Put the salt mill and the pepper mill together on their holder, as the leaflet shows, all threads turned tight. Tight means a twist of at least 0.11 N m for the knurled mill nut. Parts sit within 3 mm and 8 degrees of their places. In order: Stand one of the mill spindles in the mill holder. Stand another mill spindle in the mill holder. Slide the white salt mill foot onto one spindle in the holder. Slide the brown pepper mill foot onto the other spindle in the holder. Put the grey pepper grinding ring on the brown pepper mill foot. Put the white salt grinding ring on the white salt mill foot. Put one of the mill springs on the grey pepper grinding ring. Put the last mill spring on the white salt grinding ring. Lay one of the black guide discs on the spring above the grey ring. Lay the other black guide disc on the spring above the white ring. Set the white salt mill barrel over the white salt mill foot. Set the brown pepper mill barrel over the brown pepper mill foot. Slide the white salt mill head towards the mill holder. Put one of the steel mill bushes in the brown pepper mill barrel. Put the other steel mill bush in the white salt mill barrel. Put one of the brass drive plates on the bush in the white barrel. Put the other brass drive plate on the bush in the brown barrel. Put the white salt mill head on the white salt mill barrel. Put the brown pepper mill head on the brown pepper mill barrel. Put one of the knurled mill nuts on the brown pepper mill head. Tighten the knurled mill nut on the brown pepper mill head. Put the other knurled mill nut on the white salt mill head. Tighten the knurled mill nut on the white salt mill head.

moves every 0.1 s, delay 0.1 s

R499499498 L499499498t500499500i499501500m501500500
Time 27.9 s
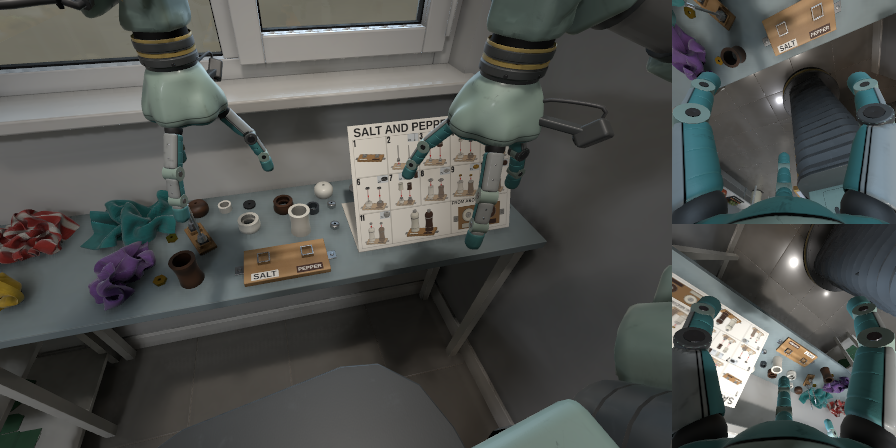C544 R543564329500600500407500464142t500418647i571541647m429541647e608530319 L455565341500600500593500536142t500582647i571459647m429459647e413508284 E479544

L496502502t500491500i492505500m508505500
L490506507501500500500t500488500i490506500m510506500
L480514517503500500500t500489500i490506500m510506500
L470522528504500501500t500492500i491505500m509505500
R499498499 L461528536505500501500t500494500i490505500m510506500
L456531541506500501500t500495500i490505500m510506500
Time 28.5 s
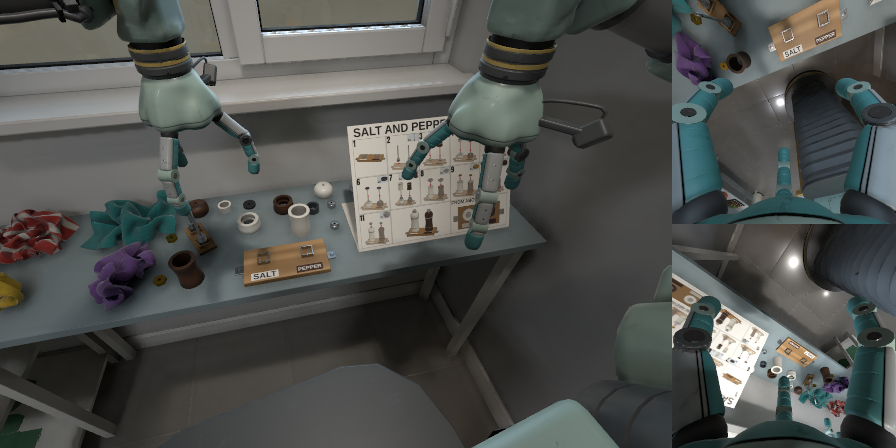C544 R543564329500600500407500464142t500418647i571541647m429541647e608530320 L449570348500600502593499537119t500568647i558467647m442467647e412513286 E479544

L454533542506500501500t500495500i490505500m509505500
L454533542506500502500t500493500i490506500m510506500
L454534542506500502500t500492500i490506500m510506500
L455534543507500502500t500492500i490506500m510506500
L456535541507500502500t500492500i490506500m510506500
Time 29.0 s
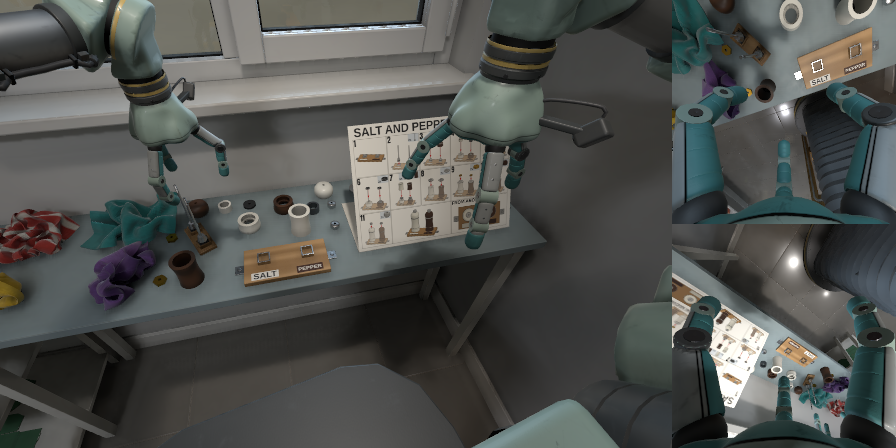C544 R543564329500600500407500464142t500418647i571541647m429541647e608530319 L431584365498600510593498536089t500558647i543475647m457475647e412526292 E479544

L459537537506500501500t500492500i490506500m510506500
L469535527505500501500t500491500i490506500m511506500
L482530515504500501500t500490500i489506500m511506500
L492521505t500488500i494504500m506503500
Lt500488500i495503500m505503500
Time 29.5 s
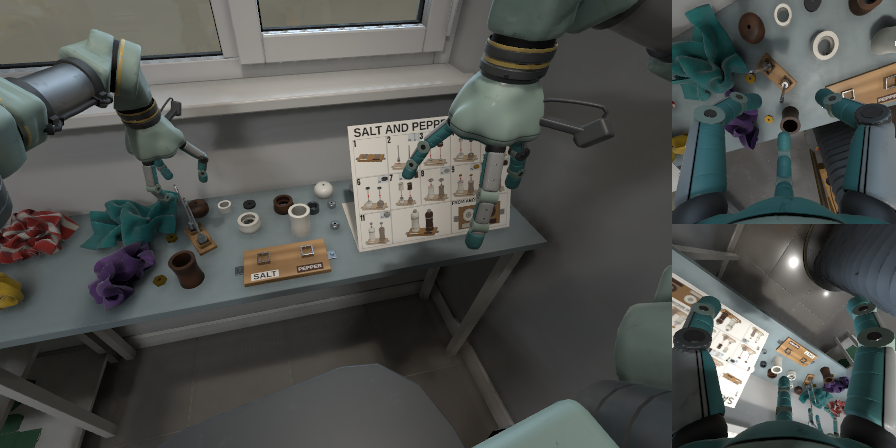C544 R543564329500600500407500464142t500418647i571541647m429541647e608530319 L418598378497599516593497536058t500545647i529483647m471483647e417539297 E479544

Lt500487500i496502500m504502500
Lt500498499i497502499m503502499
Lt500486495i481511492m519511492
Lt500495500i499501500m501500500
Lt500486496i486508493m515508493
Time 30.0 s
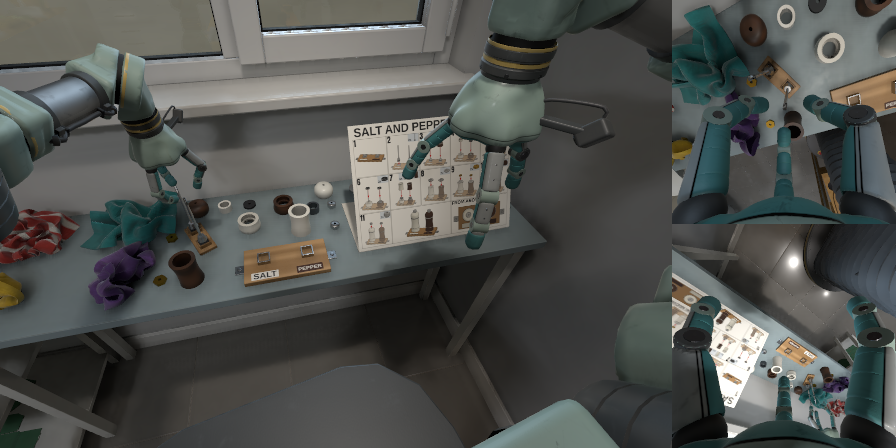C544 R543564329500600500407500464142t500418647i571541647m429541647e608530319 L417600379496598517593497536031t500529645i518490644m482490644e416540297 E479544

Lt500477490i477513485m523513485
Lt500503501i507496502m493496502
hold
Lt500516507
hold
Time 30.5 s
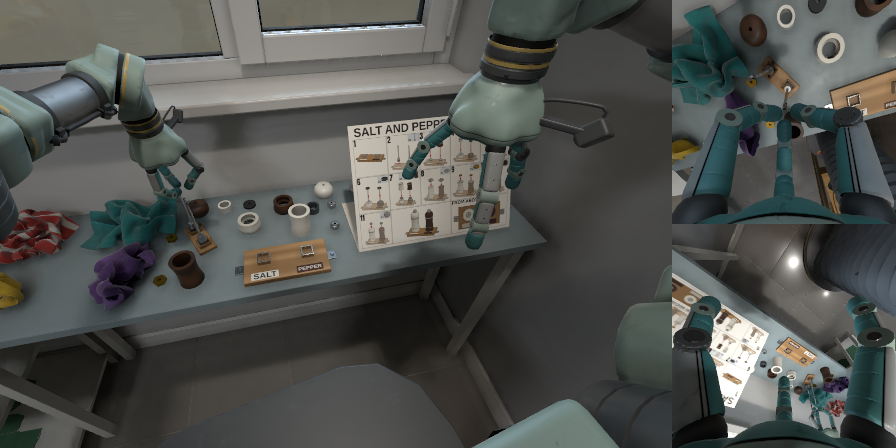C544 R543564329500600500407500464142t500418647i571541647m429541647e608530319 L417600379496598517593497536030t500525645i519489645m481489645e416540297 E479544

hold
hold
L500498496
L499498495
L499498495
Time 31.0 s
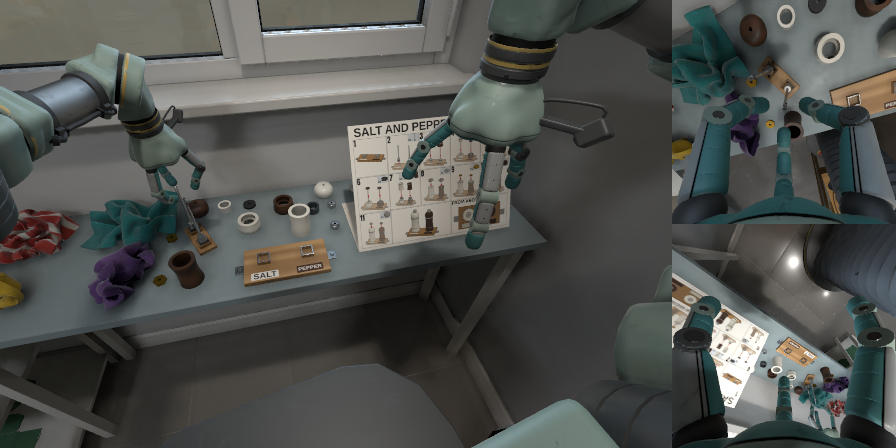C544 R543564329500600500407500464142t500418647i571541647m429541647e608530319 L417600378496598517593497536040t500528647i524486646m476486646e416540297 E479544

L499498495
hold
hold
hold
L500507498t500496500i497501500m503502500
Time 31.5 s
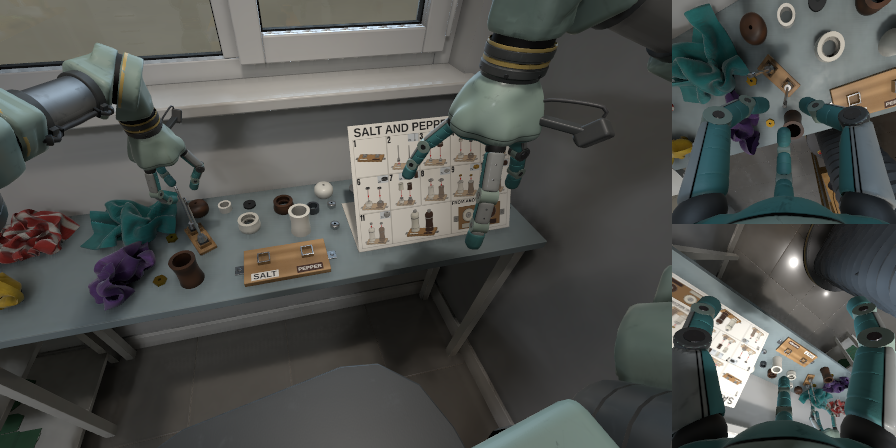C544 R543564329500600500407500464142t500418647i571541647m429541647e608530319 L417599378496598517593497536040t500528647i524486646m476486646e415539297 E479544

L500516498t500495500i497502500
L499533498t500495500i497502500m503502500
L499544498t500495500i497502500m504502500
L499549498t500495500i497502500
L500545498t500495500i497502500m504502500
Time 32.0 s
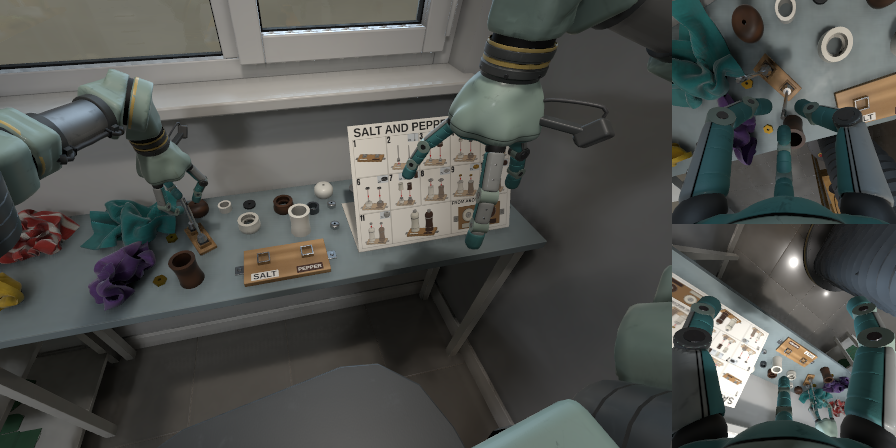C544 R543564329500600500407500464142t500418647i571541647m429541647e608530319 L417612378496598517593497536029t500521647i520489646m480489646e414547297 E479544

L500533498t500495500i496502500m504502500
L500522497t500495500m504502500
L500511497t500495500i496502500m504502500
L500505497t500495500i496502500m504502500
L500501497500500500500t500495500m504502500
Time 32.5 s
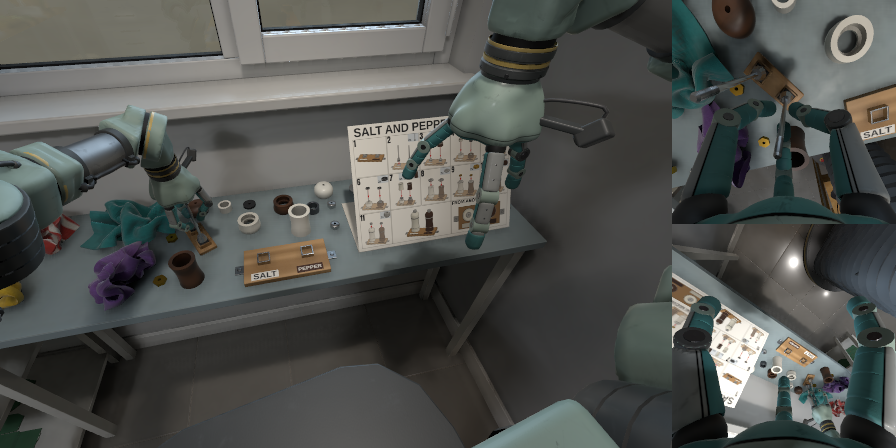C544 R543564329500600500407500464142t500418647i571541647m429541647e608530319 L417622378496598517593497536016t500513647i515491646m486491646e415553298 E479544

Lt500495500i496502500m504503500
Lt500495500i496502500m504503500
Lt500495500i496502500m504503500
Lt500495500i496502500m504502500
Li496502500m504502500
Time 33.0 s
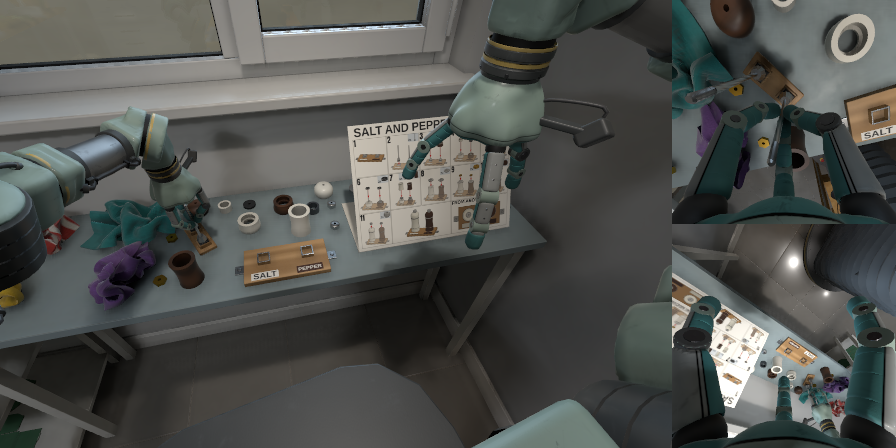C544 R543564329500600500407500464142t500418647i571541647m429541647e608530319 L417622378496598517593497536004t500506647i510494647m491495647e415553298 E479544

Lt500499500i500501500m501500500
Lt500496497i495503496m506504496
Lt500492495i490506493m511506493
Lt500489493i486508491m514508491
Lm513507492
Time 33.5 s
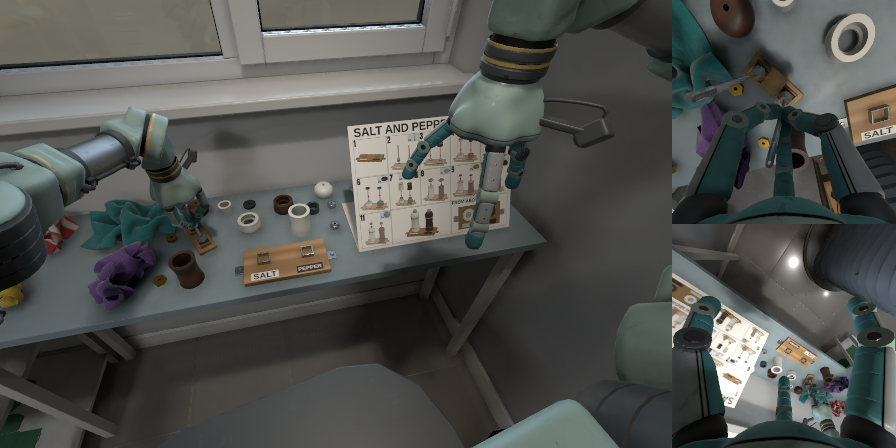C544 R543564329500600500407500464142t500418647i571541647m429541647e608530319 L417622378496599517593497536000t500502645i508496645m493497645e415553298 E479544

Lt500491495
Li490505494
hold
hold
Li489506493
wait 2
Lt500494496i491505494m510506493
Lt500504499i499500498m501501497
Lt500516501i509495501m491495500
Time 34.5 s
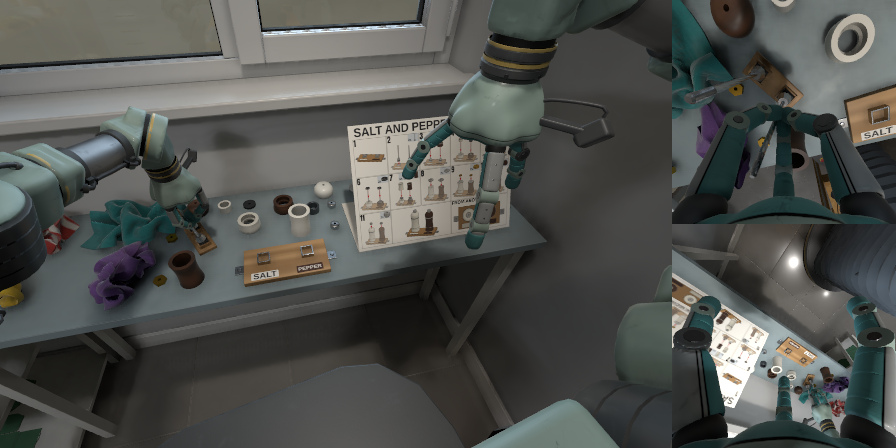C544 R543564329500600500407500464142t500418647i571541647m429541647e608530319 L417622378496598517593497536000t500504645i508496645m492496646e415553298 E479544

Lt500519501i512492502m488492501
Lm489493502
Li506496501
hold
Lm499500500
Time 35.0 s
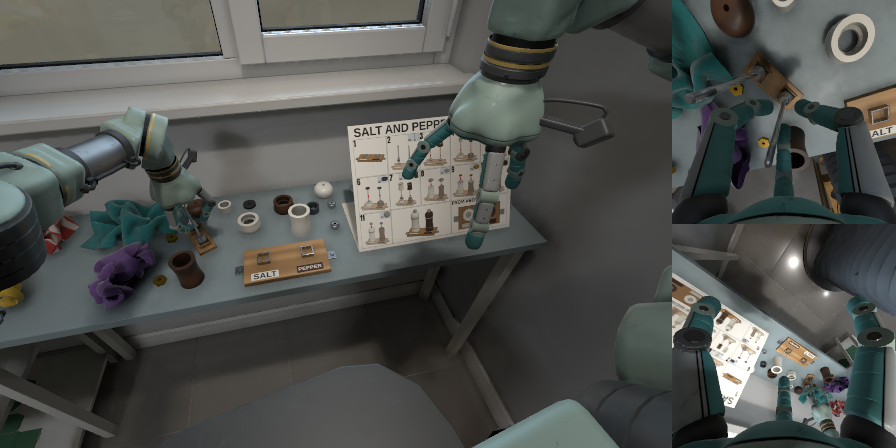C544 R543564329500600500407500464142t500418647i571541647m429541647e608530319 L417622378496598517593497536030t500523646i519488646m480488647e415553298 E479544

Lt500499500i500501500m500501500
hold
hold
hold
hold
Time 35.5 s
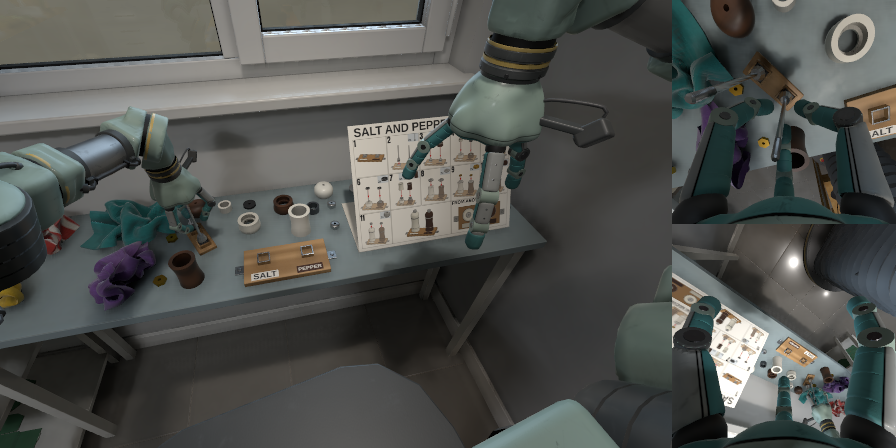C544 R543564329500600500407500464142t500418647i571541647m429541647e608530319 L417622378496598517593497536029t500522646i519489646m481489647e415553298 E479544

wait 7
L499498498t500496500i496502500m504502500
L498498499
Li496502500m505502500
Lt500496501i496502500m505502500
Li496502500m505502500
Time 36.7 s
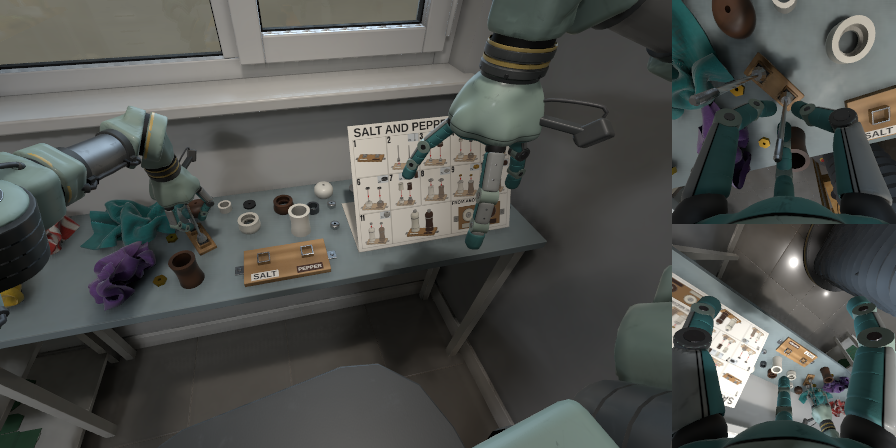C544 R543564329500600500407500464142t500418647i571541647m429541647e608530319 L417622378496598517593497536019t500518646i515491647m485491647e415553298 E479544

Lt500496500i496502500m504503500
Lt500495500i496502500m505503500
Lt500494500i496502500m505503500
Li496503500m505503500
Lt500495500i495503500m505503500
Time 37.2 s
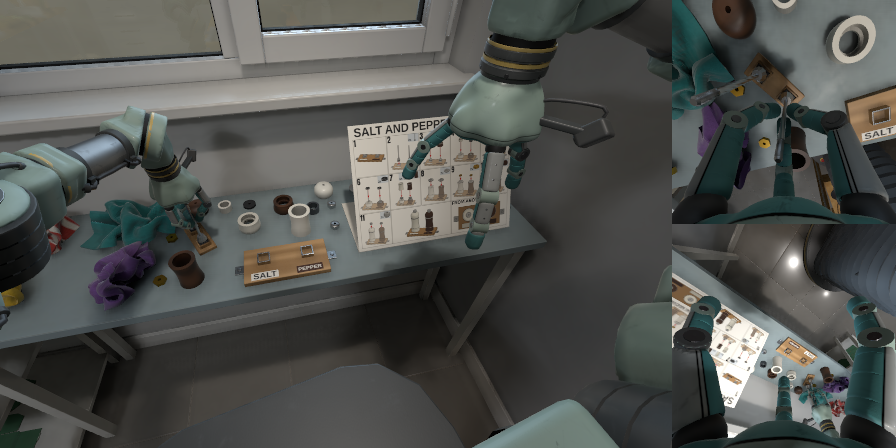C544 R543564329500600500407500464142t500418647i571541647m429541647e608530319 L417622378496598517593497536005t500510647i510494647m492495647e415553298 E479544

Lt500494500i495503500m505503500
Lt500497498i497502498m504502497
Lt500494496i492505494m509505494
Lt500490493i486508490m514508489
Lm514508490
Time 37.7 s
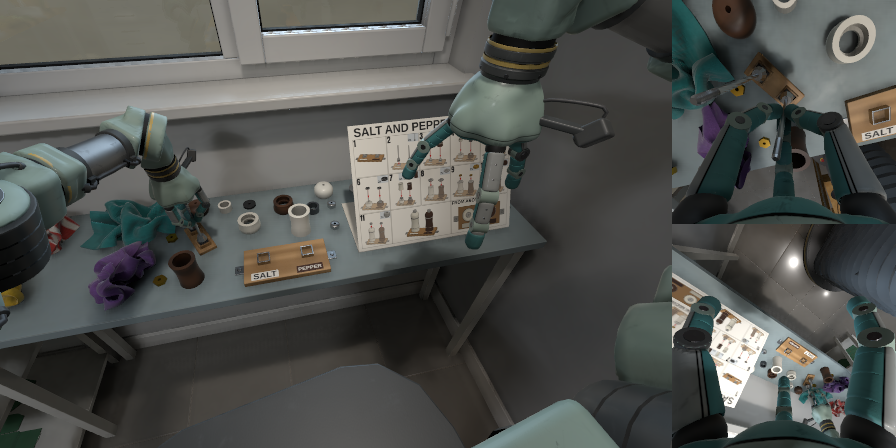C544 R543564329500600500407500464142t500418647i571541647m429541647e608530319 L417622378496599517593497536001t500509646i508496646m494496647e415553298 E479544

Lm513508491
hold
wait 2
L500488497
L502479496500502499500
L513470492498507496500
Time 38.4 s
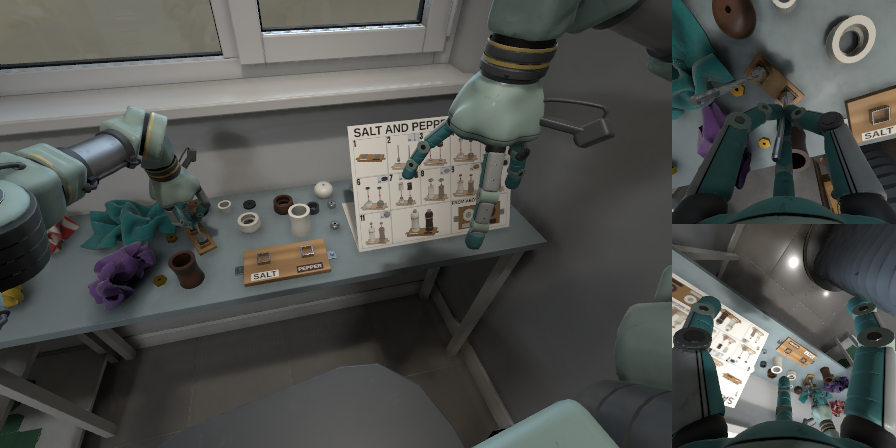C544 R543564329500600500407500464142t500418647i571541647m429541647e608530319 L417620378496599517593497536001t500508646i508496646m494497646e415552298 E479544

L527468486496513492500
L543472481494517489500
L553476477494519488500
L559480475495520487500
L560482475496520487500
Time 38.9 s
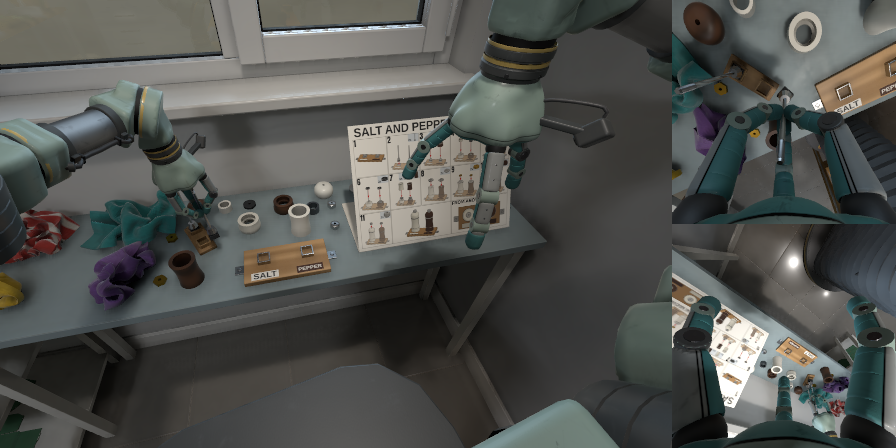C544 R543564329500600500407500464142t500418647i571541647m429541647e608530319 L431610373510599510598488518000t500508646i508496646m494497646e413545297 E479544

L556487477496519486500
L548493479497518487500m512507492
L533503485498514490500
L518510491499509493500
L507510495
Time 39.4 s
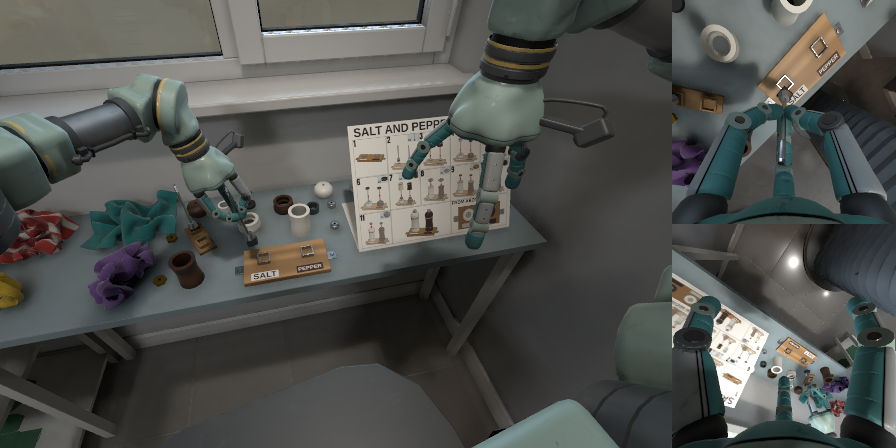C544 R543564329500600500407500464142t500418647i571541647m429541647e608530319 L451608366528596502596472495000t500508646i508496646m494497646e413546297 E479544

hold
hold
hold
L500499498
hold
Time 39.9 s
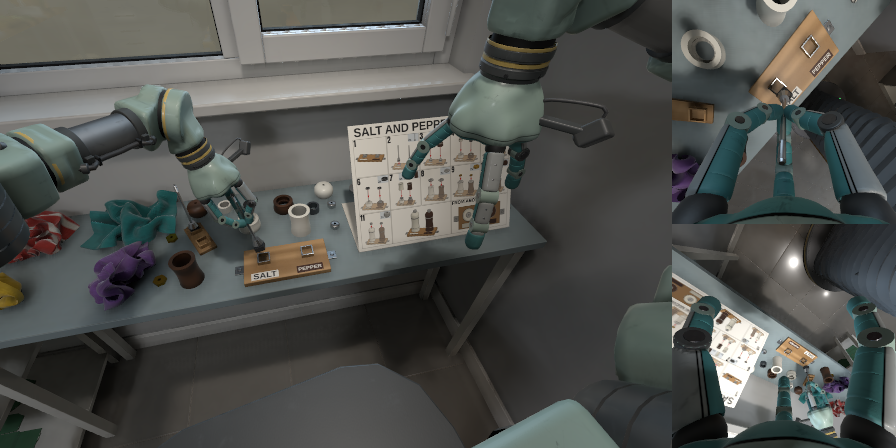C544 R543564329500600500407500464142t500418647i571541647m429541647e608530319 L452610365530595501595470493000t500508646i508496646m494497646e413547297 E479544

hold
hold
hold
hold
hold
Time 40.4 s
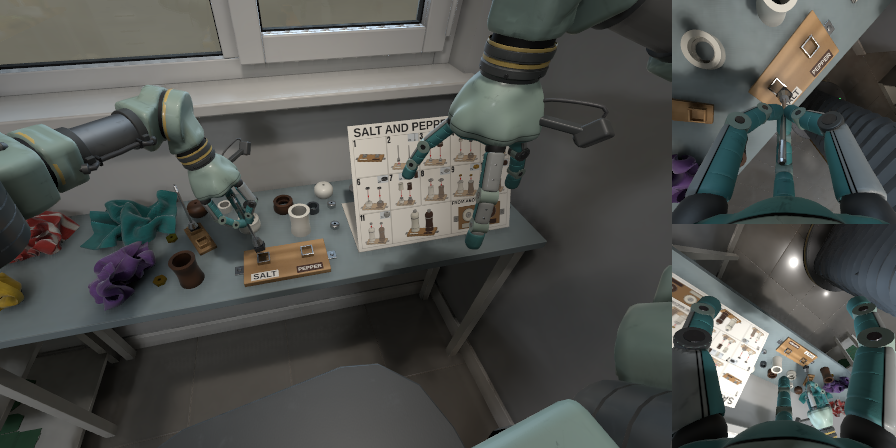C544 R543564329500600500407500464142t500418647i571541647m429541647e608530319 L452610365530595501595470493000t500508646i508496646m494497646e414547297 E479544

L498507503498502499500
L497515507496503498500
L497522507495503498500
L499521505
L500516501498501499500
L499510498
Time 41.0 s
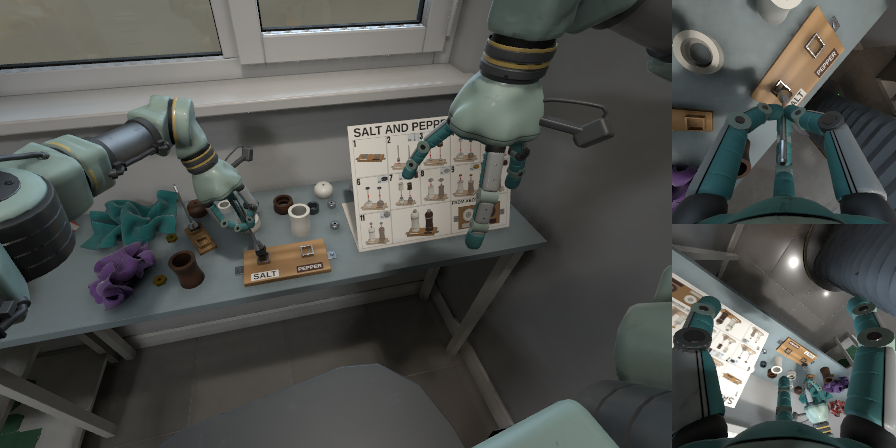C544 R543564329500600500407500464142t500418647i571541647m429541647e608530319 L452617368532595495594468492000t500508646i508496646m494497646e423553301 E479544

hold
hold
L498500498t500490494i486508491m512506493
L498499499
L498499499
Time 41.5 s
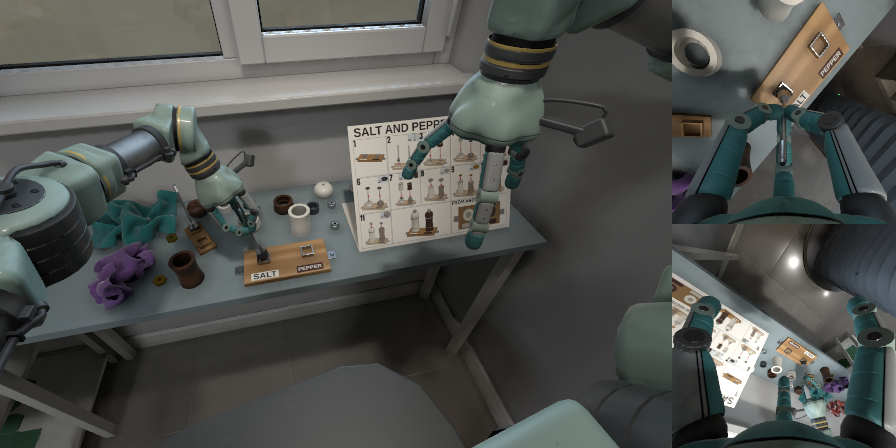C544 R543564329500600500407500464142t500418647i571541647m429541647e608530319 L451619368532594495594467492000t500508646i508496646m494496646e424555301 E479544

L498499499t500491496i489507493m510506494
L499500497501500501500t500493497i491506494m508505496
L501502496502500502500
L504502494504500505500
L506501492505500507500m509505495
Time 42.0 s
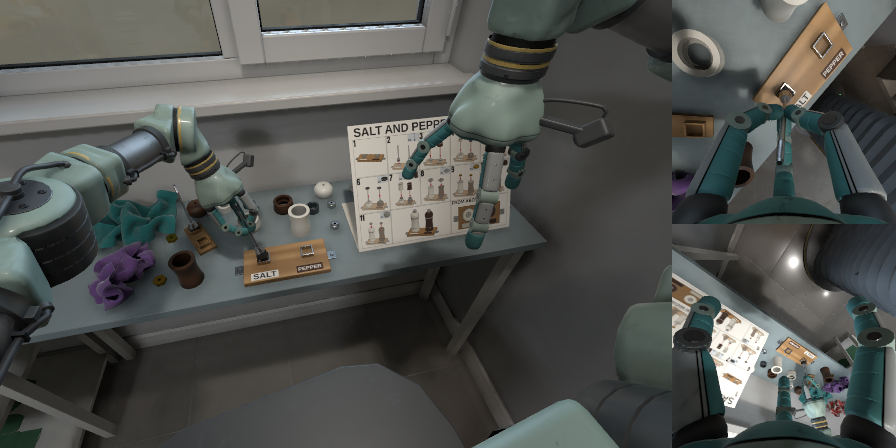C544 R543564329500600500407500464142t500418647i571541647m429541647e608530319 L451620368531595495595469491001t500509646i508496646m493496647e423555301 E479544

L506499493505500506500
L504499495503500504500
hold
L500499498
hold
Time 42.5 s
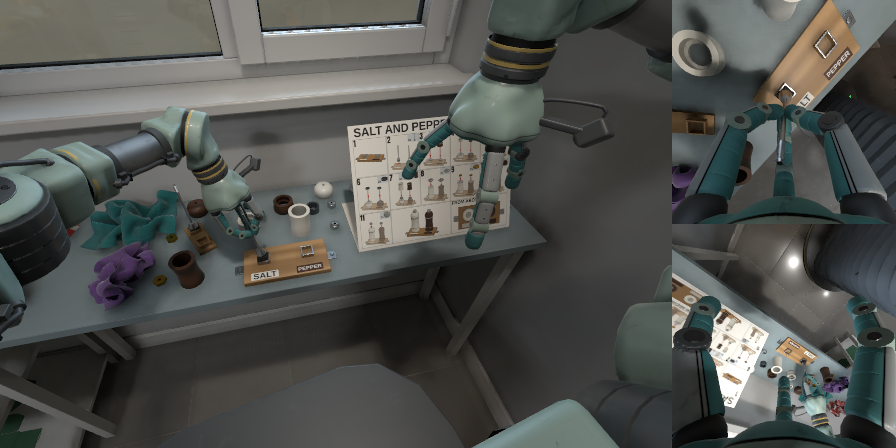C544 R543564329500600500407500464142t500418647i571541647m429541647e608530319 L453620367525597500596475490001t500509647i508496646m493496647e419553300 E479544

hold
hold
L504499494504500505500
L509499491507500510500
L513500488510500513500
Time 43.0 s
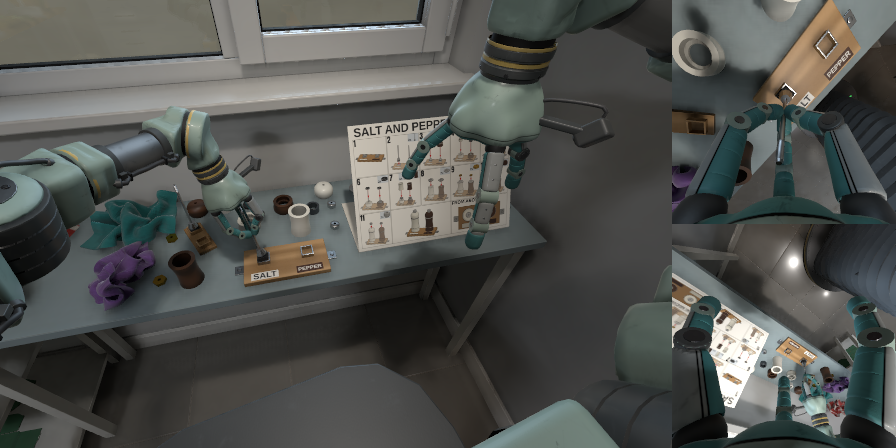C544 R543564329500600500407500464142t500418647i571541647m429541647e608530319 L454621366520598502597480489001t500509647i508496646m493496647e418551299 E479544

L513500489510500513500
L510501491507500510500
L506500494504500507500
hold
hold
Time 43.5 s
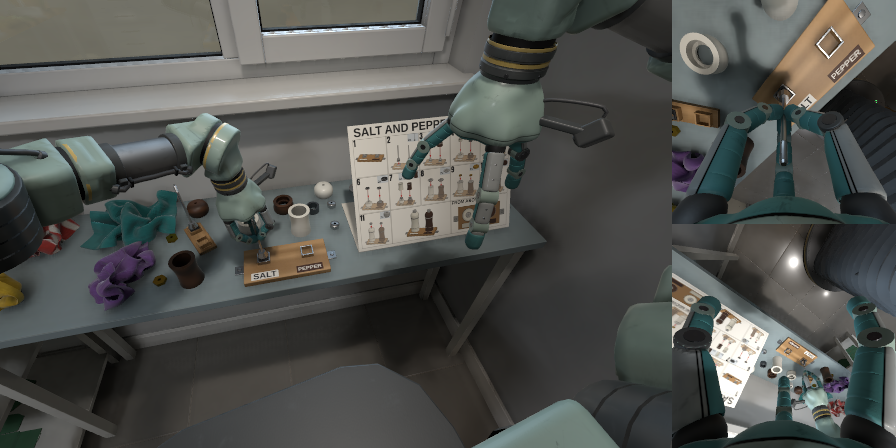C544 R543564329500600500407500464142t500418647i571541647m429541647e608530319 L457621364507599511599494488001t500509647i508496646m493496647e417547299 E479544

L500499498
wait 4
L500499499
hold
L499499499
L499499499
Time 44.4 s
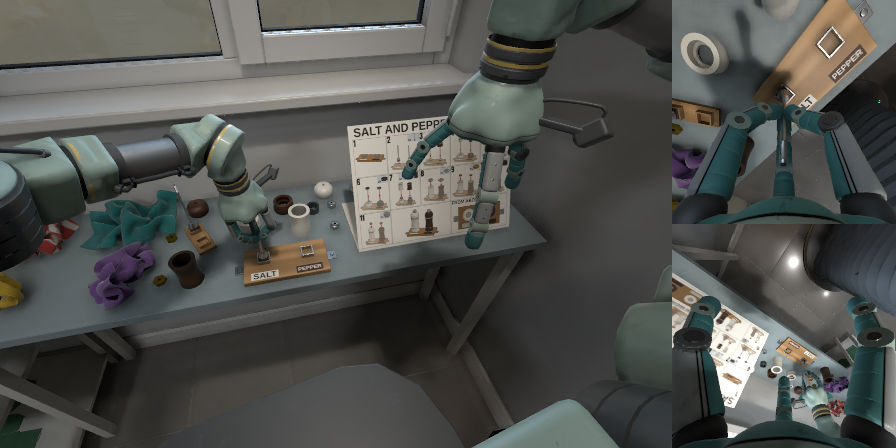C544 R543564329500600500407500464142t500418647i571541647m429541647e608530319 L457621364507599511599495488001t500509647i508496646m493496647e417547299 E479544

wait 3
Lt500496498i495503497m505502497
L500498498t500499500i499500500m501500500
Lt500502500i501499500m499499500
L500496498t500503500i502499500m497499500
L499491498t500504499i503498499m496498499
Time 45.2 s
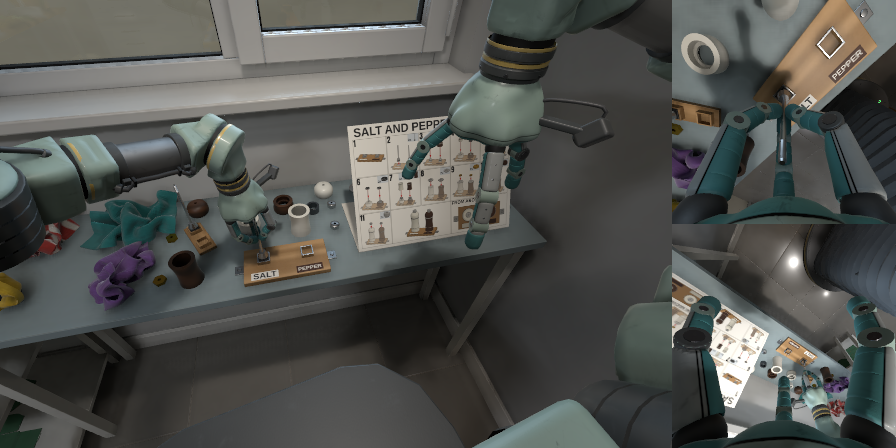C544 R543564329500600500407500464142t500418647i571541647m429541647e608530319 L457621364507599511599495488005t500511647i510495647m492495647e417547299 E479544

L499481498t500508500i507496500m491495500
L499465498t500509500i509495500m490494500
L500449497i506496500
L502442489499500501500i503498500
L504442479497500502500
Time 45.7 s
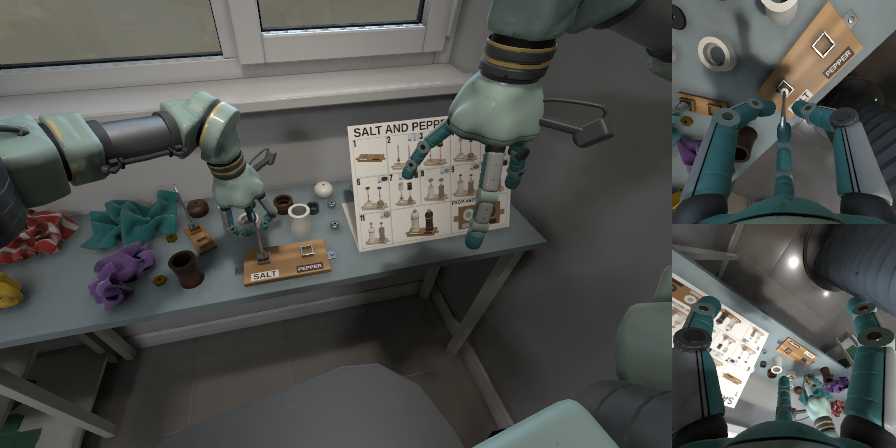C544 R543564329500600500407500464142t500418647i571541647m429541647e608530319 L457608364506599511599495488025t500520647i518490646m482490647e417538297 E479544

L508454464494500504500
L509466456492500505500
L508479458492500505500
L506487467493500503500
L503493480
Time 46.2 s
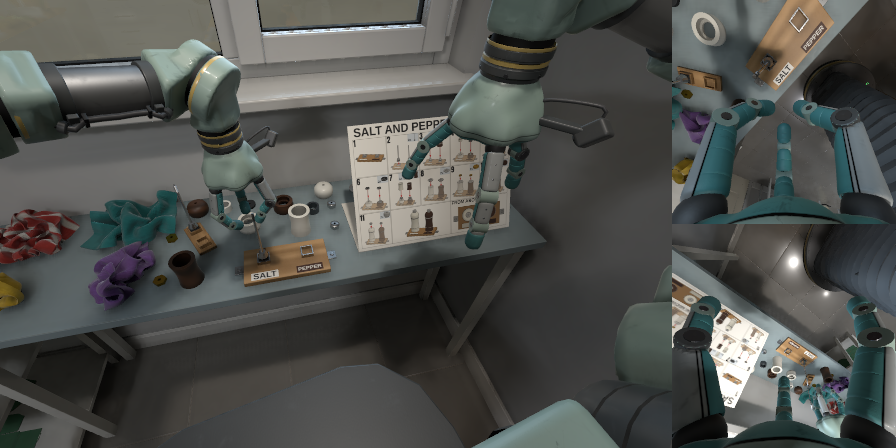C544 R543564329500600500407500464142t500418647i571541647m429541647e608530320 L460594350501600503599500488026t500521647i518490646m481489647e416525294 E479544

Lm501500500
hold
L500499498
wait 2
B502499499
B509497496
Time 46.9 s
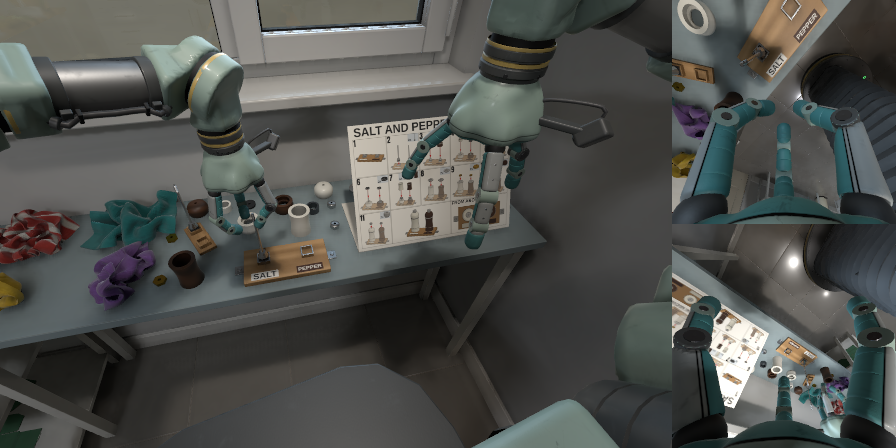C544 R543564329500600500407500464142t500418647i571541647m429541647e608530320 L461594347501600501599500489026t500521647i518490646m482489647e416525293 E479544

B520494491
B530492486
B538489482
B544487479
B548485478
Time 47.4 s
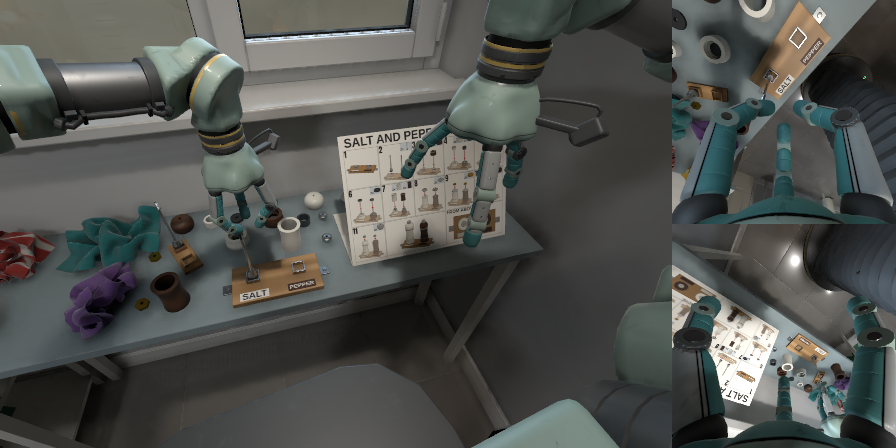C544 R543564330500600500407500464142t500418647i571541647m429541647e608530320 L461594348501600500599499488026t500521647i518490646m482489647e416525294 E479544

B549485477
B548485478
B544487479
B538489482
B530491486
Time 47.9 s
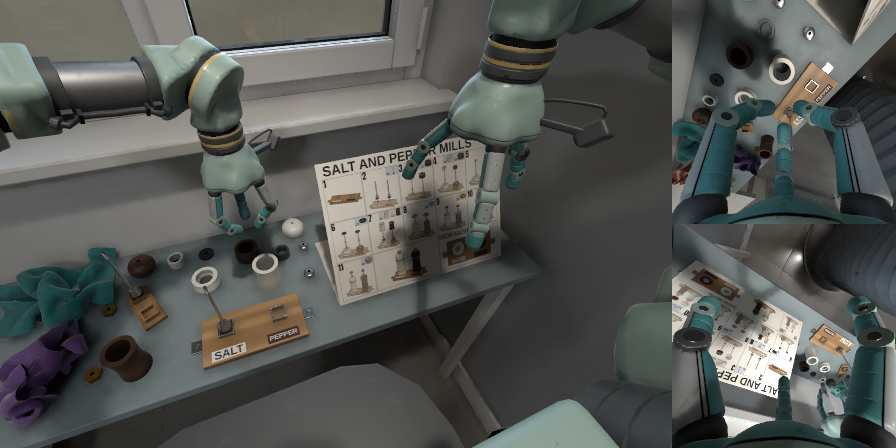C544 R543564329500600499407500464142t500418647i571541647m429541647e607530317 L461594347500600500599500488026t500521647i518490646m482489647e415524289 E479544

B521494491
B510497495
hold
hold
hold
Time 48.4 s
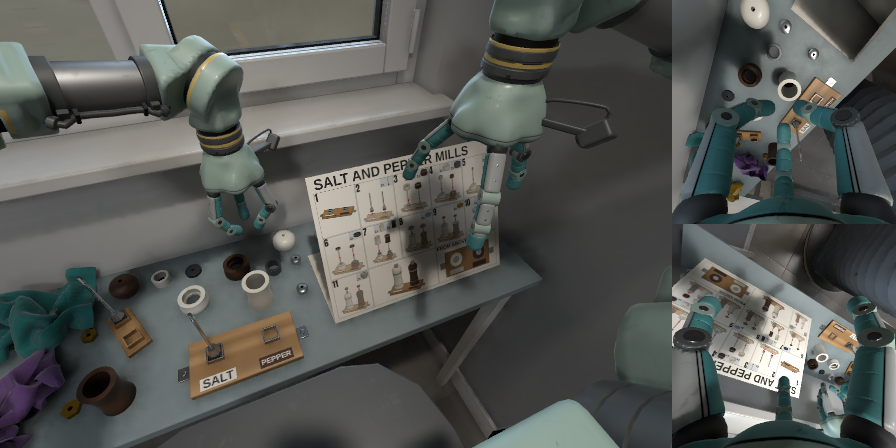C544 R543563329500600500407500464142t500418647i571541647m429541647e608530319 L461593347500600501599500488026t500521647i518490646m482489647e415524293 E479544

hold
hold
hold
hold
hold
